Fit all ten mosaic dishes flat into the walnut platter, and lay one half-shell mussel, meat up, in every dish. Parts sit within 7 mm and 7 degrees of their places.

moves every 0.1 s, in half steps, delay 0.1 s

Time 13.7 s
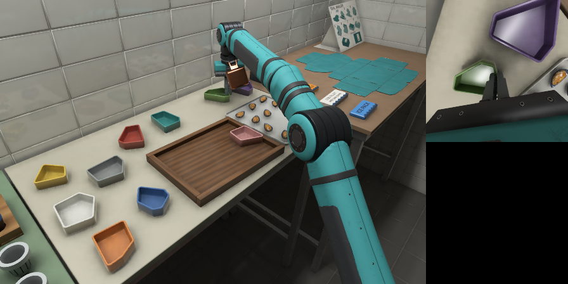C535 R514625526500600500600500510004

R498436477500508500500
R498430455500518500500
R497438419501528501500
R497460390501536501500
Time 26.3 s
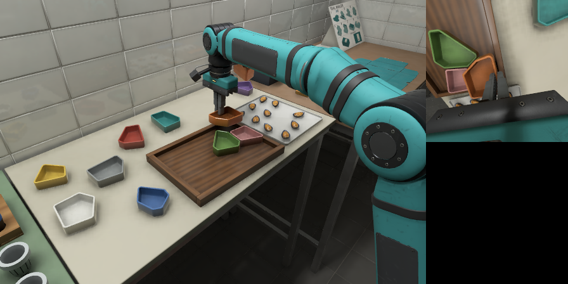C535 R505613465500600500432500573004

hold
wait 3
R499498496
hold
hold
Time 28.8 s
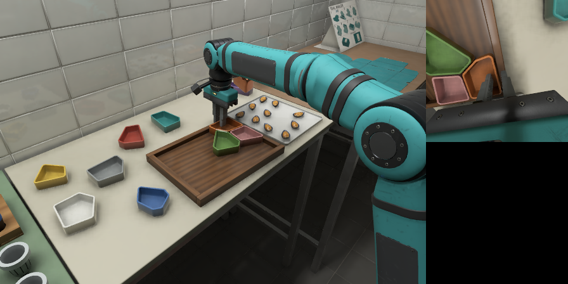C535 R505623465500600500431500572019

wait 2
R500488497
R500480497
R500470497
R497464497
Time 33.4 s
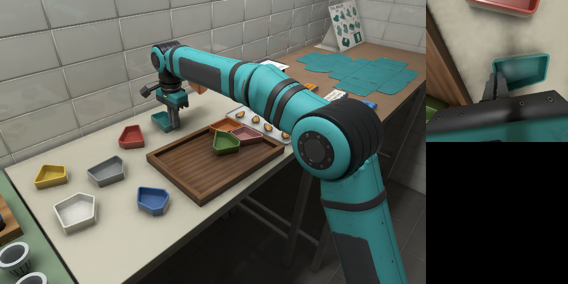C535 R466626465500600500429500571004

R500474500
R501458499
R503448494500498500500
R510438485500486500500
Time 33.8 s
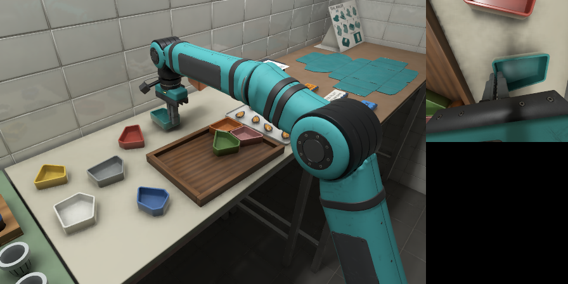C535 R466622465500600500429500571004

R520432469500472500500
R539440440501452501500
R554456415501438501500
R563476401501426501500
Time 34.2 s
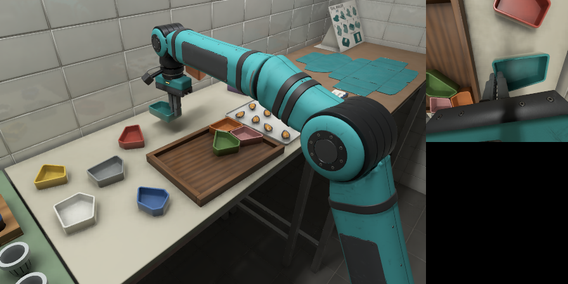C535 R469613461500600500420500559004

R566488398500420500500
R564496402500416500500
R564498402500414500500
R563496404500412500500
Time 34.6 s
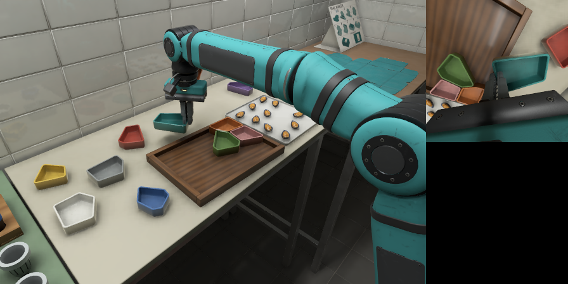C535 R482610441500600500400500509004

R563496401500412500500
R564496399499414501500
R566498398499418501500
R566500398499426501500
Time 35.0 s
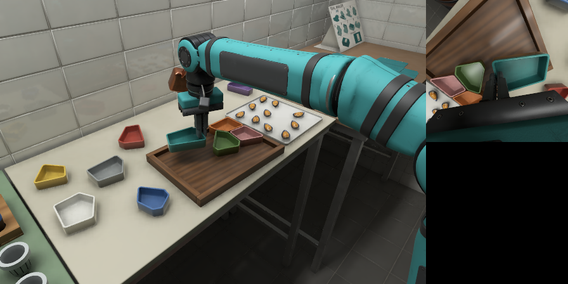C535 R492610426500600501407500462004

R561506405500436500500
R548512426500454500500
R532518453500472500500
R516514476
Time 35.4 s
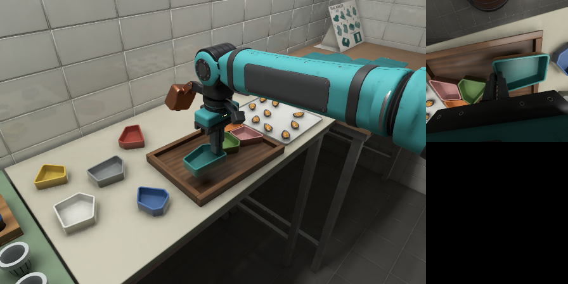C535 R503612409500600501432501427004

hold
hold
hold
R501504499
R501514499
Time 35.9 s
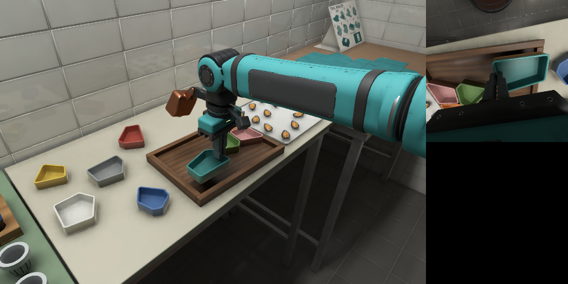C535 R504614407500600501434500425004

R503524500497502500500
R501530499
R503532497
R501530496
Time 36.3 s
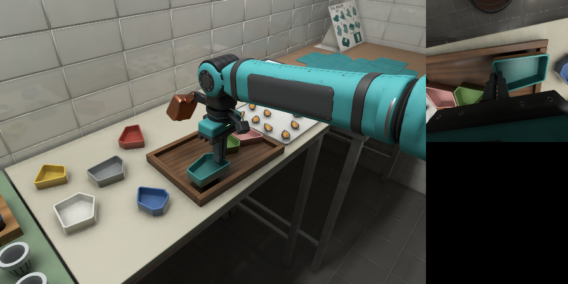C535 R504618407500600500433500425004

R501524496
R501518496
hold
hold
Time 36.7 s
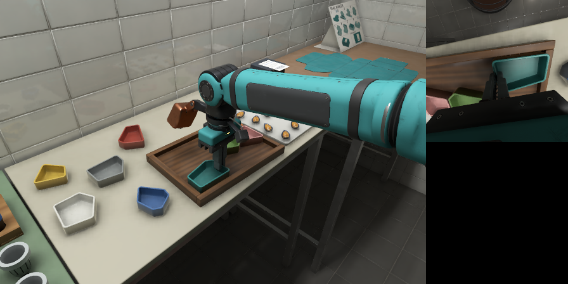C535 R504623407500600499433500426004

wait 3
R500500497
hold
hold
R501500499500498500516
hold
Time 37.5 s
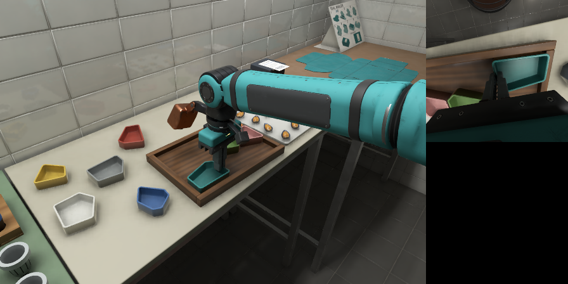C535 R504623407500600500433500426004

hold
hold
R501498499
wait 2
R501490499
R501480499
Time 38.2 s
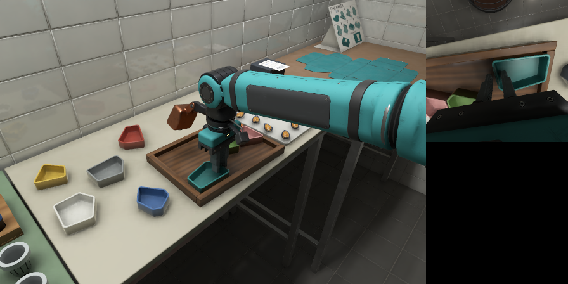C535 R504624407500600500434500425020

R501468499
R497462497500502500500
R483456488500508500500
R462456475500514500500
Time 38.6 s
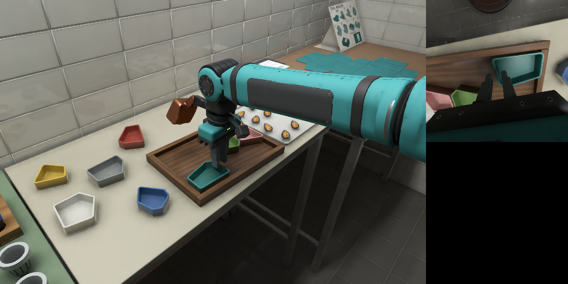C535 R504619407500600500434500425020

R429464458500526500500
R401476443500538500500
R384488434500548500500
R378494428500552500500
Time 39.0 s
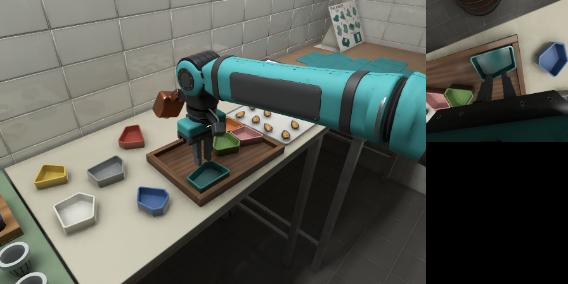C535 R491613399500600500421500438020

R378498428500554500500
R378500428500554500500
R383504433499548501500
R392510437500540503500
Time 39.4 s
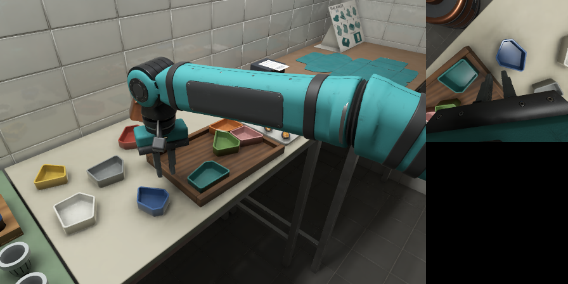C535 R472613388501600500407501463020

R422518453500528503500
R451522469499518501500
R478516485
R493506496500504500500
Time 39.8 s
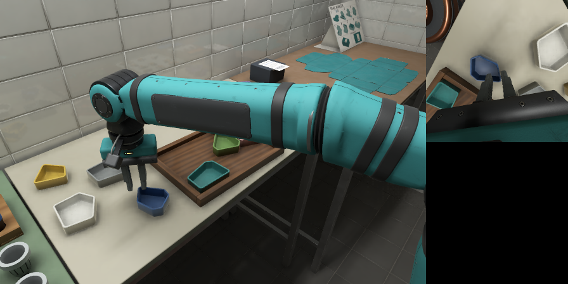C535 R456616379500600500401500483020

hold
R503498500
hold
hold
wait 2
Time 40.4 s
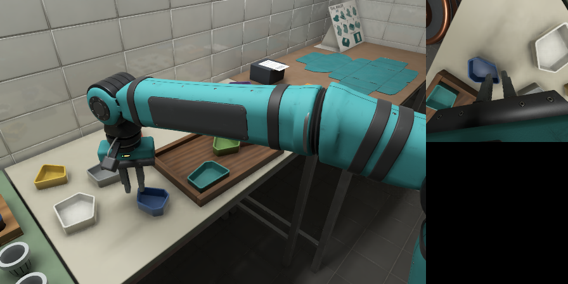C535 R455617378500600500401500484020

R504496501
hold
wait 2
R504508499
R504522499
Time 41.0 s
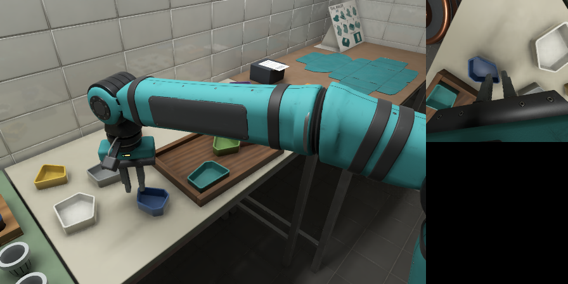C535 R455617379500600500401500484020

R504534499
R503538500
R503532500
R503524500
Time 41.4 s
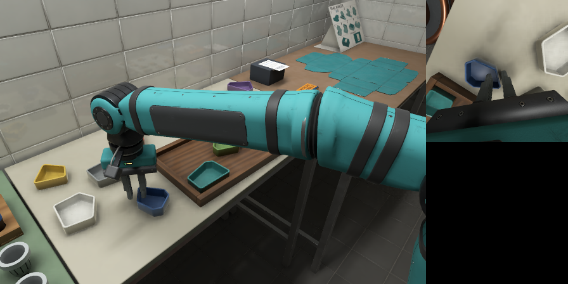C535 R455622378501600500401501484020

R503514500
hold
hold
R501498499
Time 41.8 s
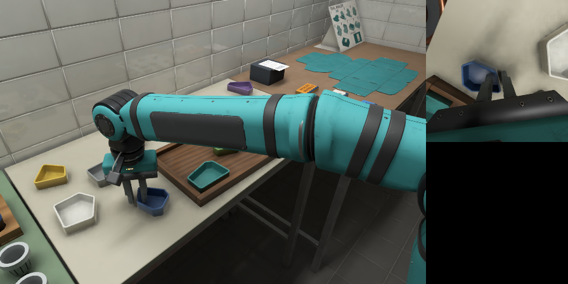C535 R455626379500600500401501484020

R501498499499500501480
hold
hold
hold
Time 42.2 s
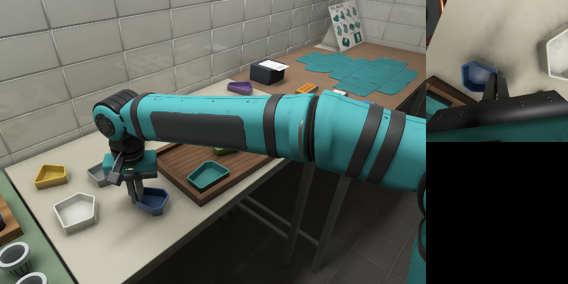C535 R455626378500600500401500484004

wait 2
R503486500
R503474500
R504458499
R506448503
R515434519
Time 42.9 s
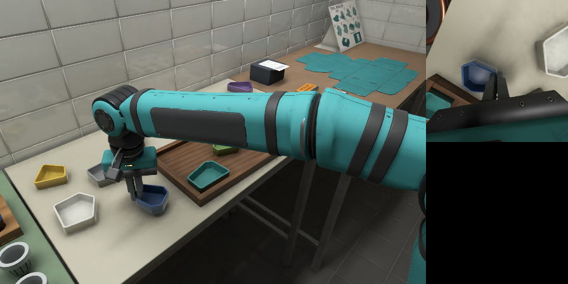C535 R455623379500600500401500484004

R529428542
R552440575500502500500
R573462605
R587480625501502499500
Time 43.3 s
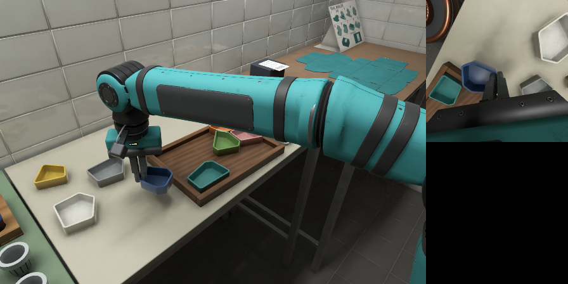C535 R459612385500600499401500484004

R591492632501502499500
R589500628
R582506620501502499500
R565514593
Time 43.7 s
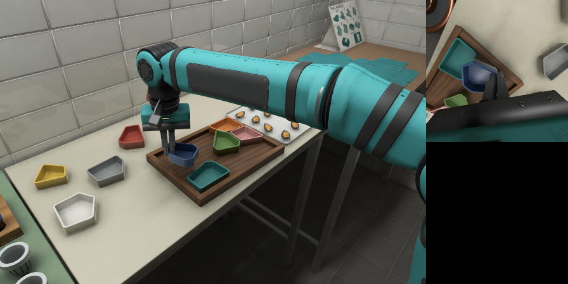C535 R474610407500600499401500486004

R543518562501502499500
R522516529
R510506510
hold
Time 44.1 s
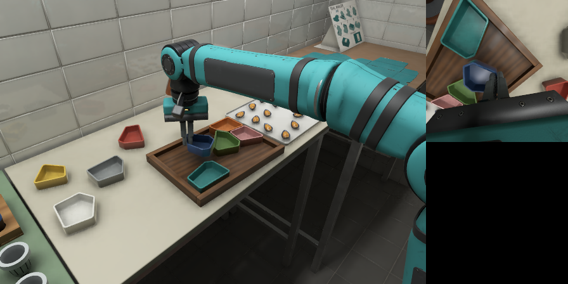C535 R483613421500600499401500487004

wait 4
R500498497
hold
hold
hold
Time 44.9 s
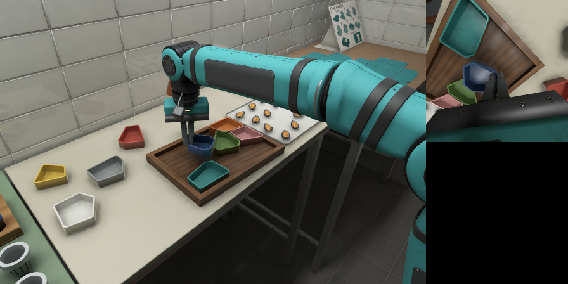C535 R483614421500600500401500487004

R506498497500498500500
R509502497500494500500
R509506497
R506512497
R503520497
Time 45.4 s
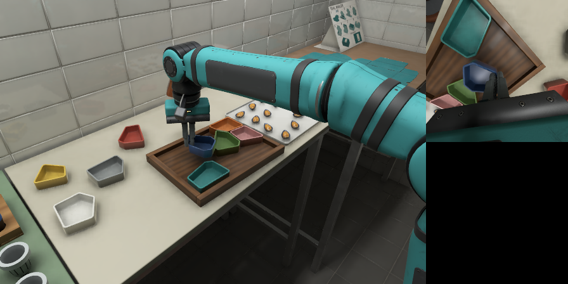C535 R483614421500600500401500485004

R503528497
R504532499
R506530497
R506524497
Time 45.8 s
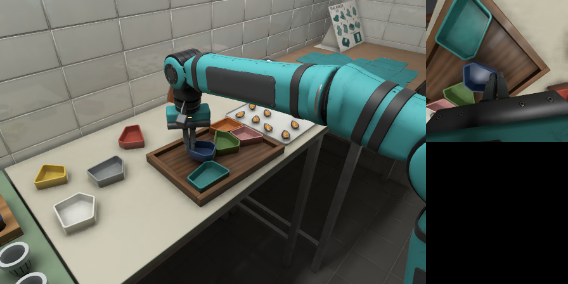C535 R484619420500600500401500484004

R506516497
R504508499
hold
hold
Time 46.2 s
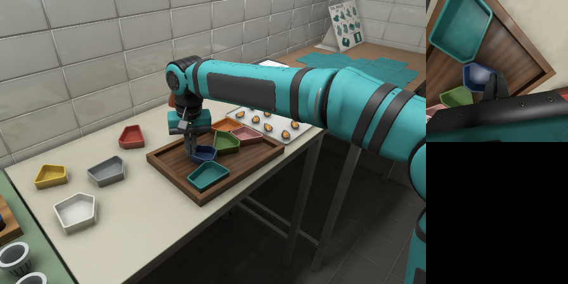C535 R484622420500600500401500484004

R503506500500500500516
hold
hold
hold
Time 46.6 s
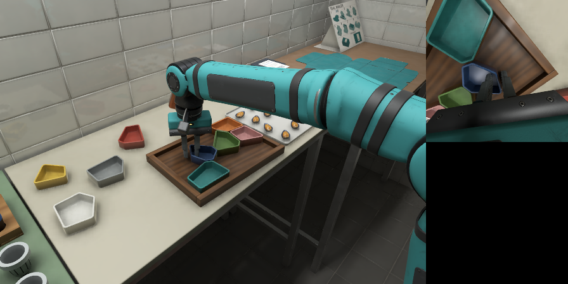C535 R484623420500600499401500484020

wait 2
R501476499
R497456497
R480442494501510501500
R456446492501522501500
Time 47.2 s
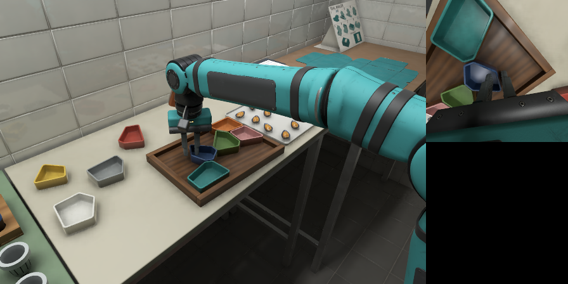C535 R484620420500600500401500484020

R417462488500540500500
R386476485500556500500
R369490482500570500500
R365494480500578500500
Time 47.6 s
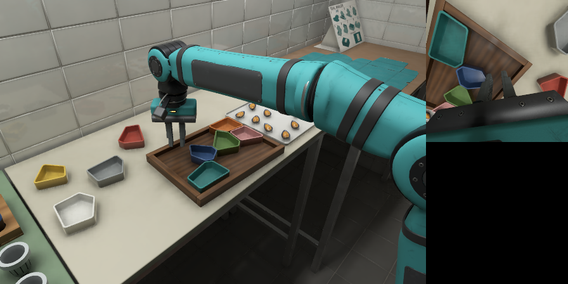C535 R472613418500600500400500505020

R367498480500582500500
R369498482500586500500
R372498482499588501500
R373498481499588501500
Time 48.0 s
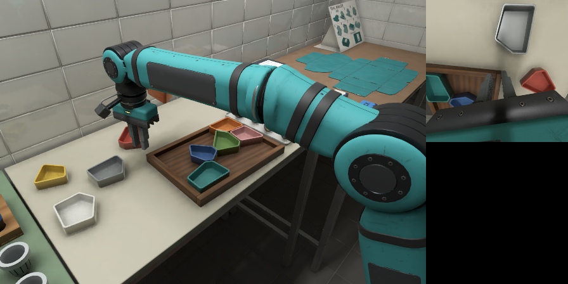C535 R448613415501600500415500552020

R373498481499588501500
R372498482500586500500
R369498482500584500500
R367500480500580500500
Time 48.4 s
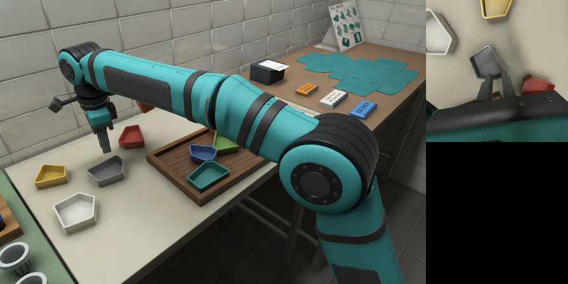C535 R425612412501600500454500589020

R369504482500572503500
R377510485500562503500
R407518487499546501500
R439522492499528501500
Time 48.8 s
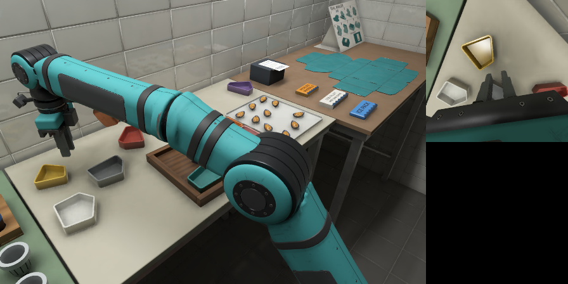C535 R401613408501600500498500600020

R473516495499514501500
hold
hold
hold
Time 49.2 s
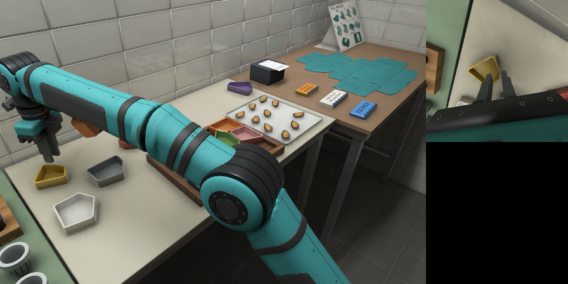C535 R393617407500600500511500599020

hold
hold
R503496500
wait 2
R504508501
R504520504
R504532504
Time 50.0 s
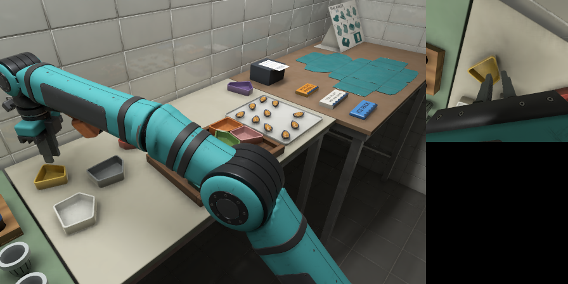C535 R393618407500600500511500599020

R504536501
R503532500
R503524500
R503514500
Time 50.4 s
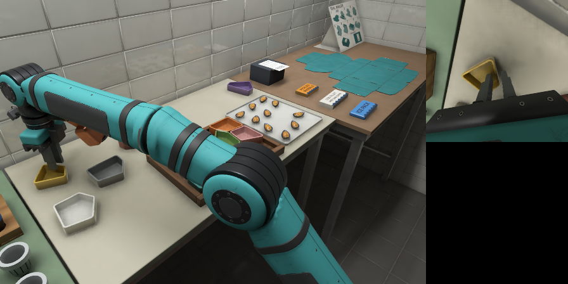C535 R393624408500600500511500599020

hold
hold
R501498499
R501498499500498500480
hold
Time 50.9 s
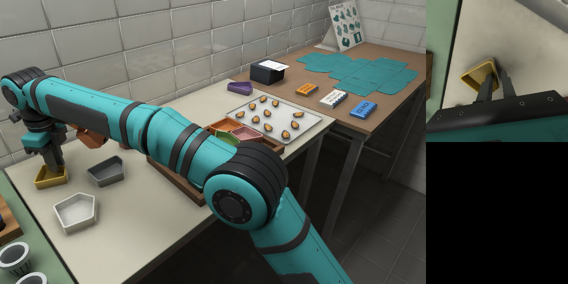C535 R393626408500600500511500599020

hold
hold
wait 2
R503484500
R503472500
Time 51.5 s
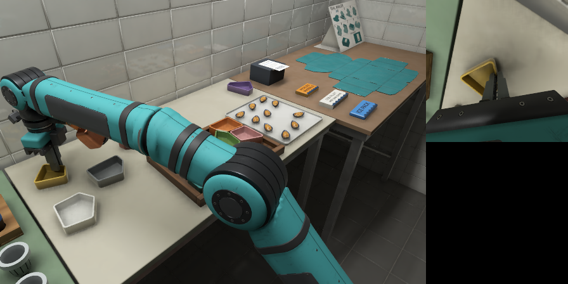C535 R393626408500600500510500600004

R503458500
R506450500
R521436499501496501500
R544428502501492501500
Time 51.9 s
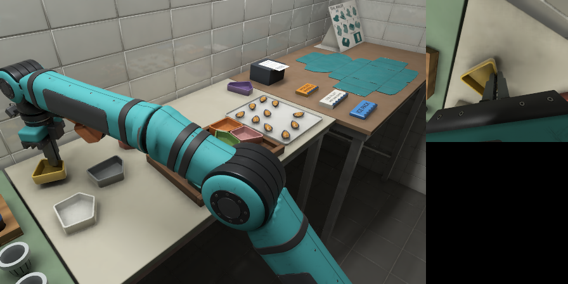C535 R393621408500600500510500600004

R583436503500486500500
R617458507500480500500
R640478507500474500500
R651488507500470500500
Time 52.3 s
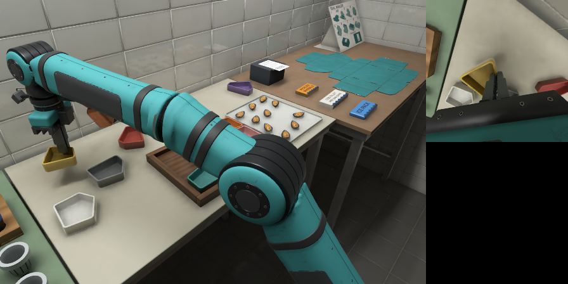C535 R402611409500600500504500600004

R651494507500468500500
R650496509500468500500
R648496507501466499500
R650496506501466499500
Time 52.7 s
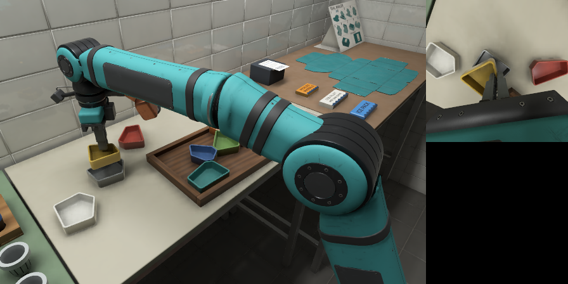C535 R428610410499600500486500599004

R651496507500468497500
R648496507499470499500
R643500507499474499500
R631506507500480500500
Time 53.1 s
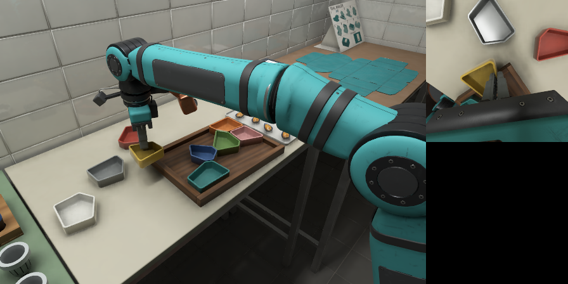C535 R454610412500600500466500594004

R602514505501486499500
R566518503501492499500
R534514501
R514504500500498500500
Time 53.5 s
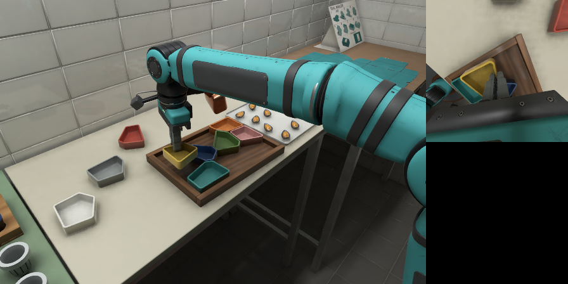C535 R476612413500600500454500589004

R504498499
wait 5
R501498499
hold
hold
R501506499500498500500
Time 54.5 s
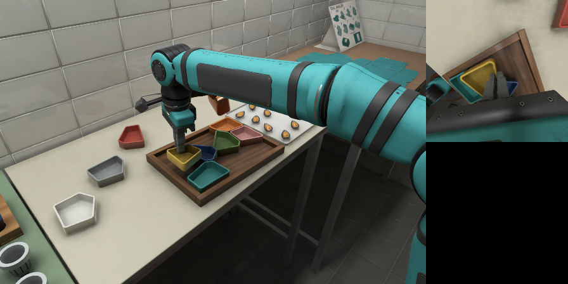C535 R478613413500600500453500588004

R501514499
R504524499
R507530499
R507532499
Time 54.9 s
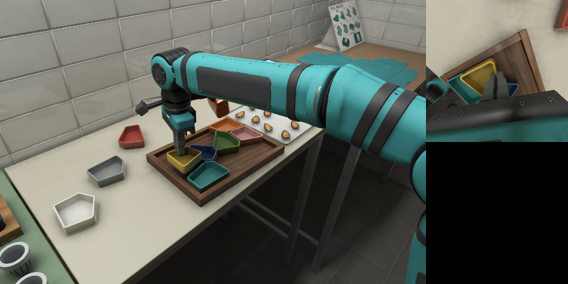C535 R478616413500600500452500588004

R506530500
R504524499
R501516499
R501508499
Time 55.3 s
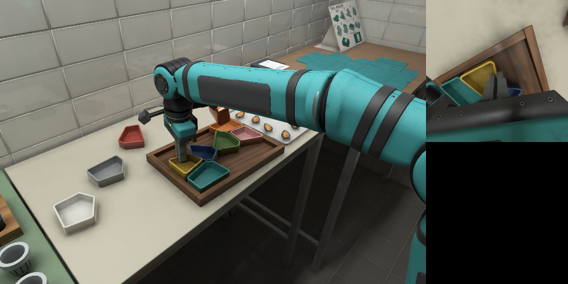C535 R478622413500600500453500588004

R501502499
hold
hold
R501498499500500500516
